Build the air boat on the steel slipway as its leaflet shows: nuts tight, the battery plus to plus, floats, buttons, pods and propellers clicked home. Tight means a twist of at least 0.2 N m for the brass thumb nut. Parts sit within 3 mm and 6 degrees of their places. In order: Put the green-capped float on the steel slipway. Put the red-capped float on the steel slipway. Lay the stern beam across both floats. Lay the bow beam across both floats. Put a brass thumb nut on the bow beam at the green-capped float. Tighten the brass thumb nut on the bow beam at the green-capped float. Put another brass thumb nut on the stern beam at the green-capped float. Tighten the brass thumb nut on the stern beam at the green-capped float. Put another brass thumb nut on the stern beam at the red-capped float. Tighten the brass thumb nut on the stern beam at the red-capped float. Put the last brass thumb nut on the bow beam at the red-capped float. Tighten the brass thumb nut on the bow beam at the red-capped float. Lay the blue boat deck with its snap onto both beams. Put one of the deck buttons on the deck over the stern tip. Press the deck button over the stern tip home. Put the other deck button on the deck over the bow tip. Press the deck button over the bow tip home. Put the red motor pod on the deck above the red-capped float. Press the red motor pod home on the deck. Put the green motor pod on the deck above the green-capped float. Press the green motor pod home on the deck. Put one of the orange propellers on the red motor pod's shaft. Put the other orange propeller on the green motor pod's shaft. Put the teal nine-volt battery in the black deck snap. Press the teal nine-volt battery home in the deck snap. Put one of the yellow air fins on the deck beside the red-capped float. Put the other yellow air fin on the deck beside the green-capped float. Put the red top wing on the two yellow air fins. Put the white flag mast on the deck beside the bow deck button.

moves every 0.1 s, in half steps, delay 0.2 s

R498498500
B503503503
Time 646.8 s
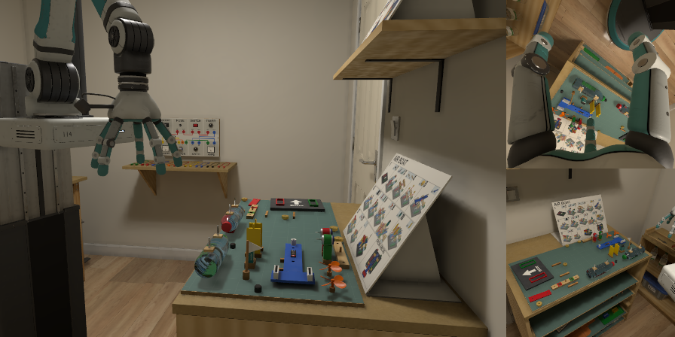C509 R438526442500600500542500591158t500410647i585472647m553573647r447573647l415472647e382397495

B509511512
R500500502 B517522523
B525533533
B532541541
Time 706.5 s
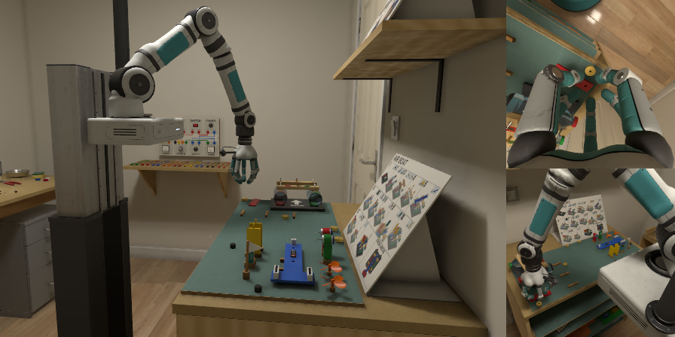C509 R492569631500600500552501586039t500469646i524492646m515521646r485521646l475492646e451419596

R498500498t500503501
R498518498t500502499i497501499m498498499r502498499l502501499
R498542498500502498500t500502500i501499500m500501500r499501500l499500500
R498554498
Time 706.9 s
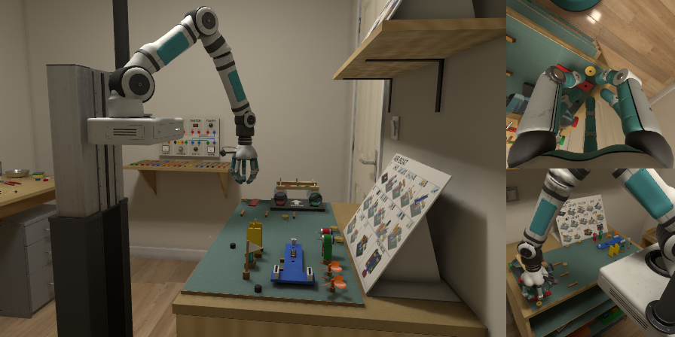C509 R492570631500600500552500585036t500473647i524492646m515520647r485520646l476492646e452420596

R498554498i502499501
R498550498
R498544498
R498534498
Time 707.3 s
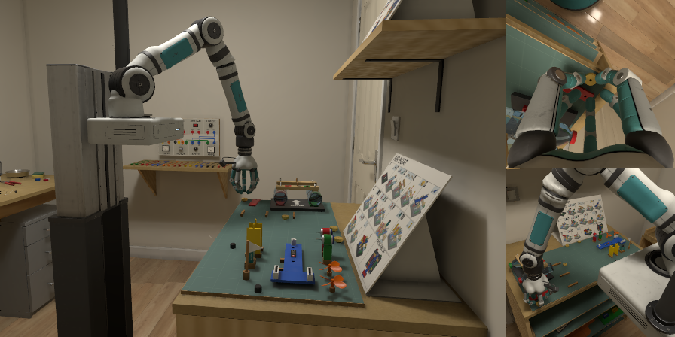C509 R492582631500600499553500585035t500474647i525492646m515521646r485521646l476492646e456427600

R498524498
R496512498
hold
hold
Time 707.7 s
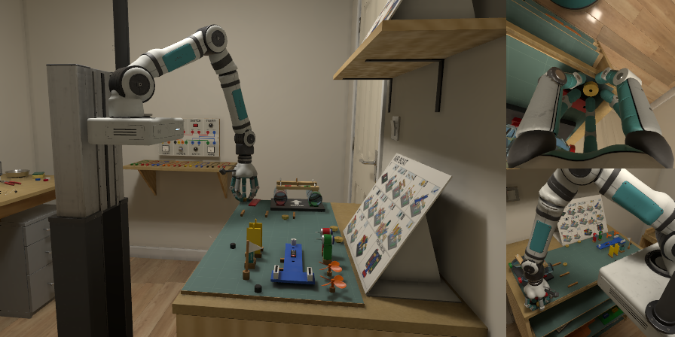C509 R492589630500600500553500585036t500474647i525492647m515521646r484521646l476492646e459433603

hold
Rt500503500i497501500m499498500r502498500l502501500
Rt500505500i495502500m498496500r503497500l504501500
Rt500505500i495502500r503497500
Rt500505500i495502500m497496500r503496500l504501500
Rt500505500i495502500m497496500r503496500l504501500
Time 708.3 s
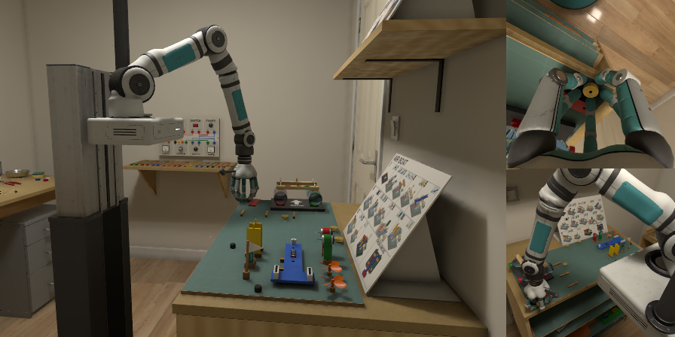C509 R492589630500600500553500585032t500477647i523493647m514519646r486520646l477493646e459434603

Rt500505500i495502500m497496500r503496500l504501500
Rt500503500i494502500m497496500r503496500l504502500
Rt500502499i497501499m499498499r501498499l501501500
R498500498t500506496i492502495m495494495r505493495l507502496
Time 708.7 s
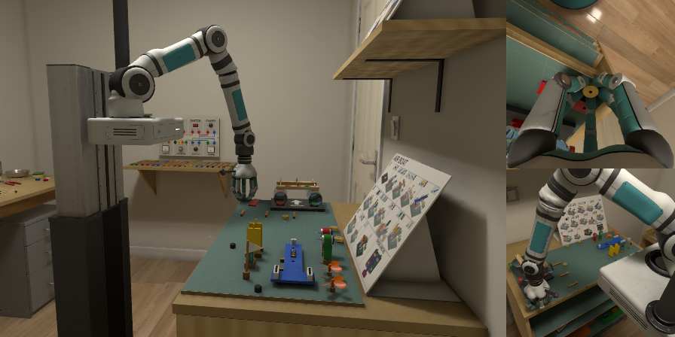C509 R492589630500600500553500585022t500482647i518494647m511516647r488516647l481494647e459434603

Rt500510494i486504491m492489492r508489492l512504492
R498494500500498500500t500512494i483505490m491487491r510486491l515505491
R500476500500494500500r509487492l513505493
R502456498500488500500i485505491
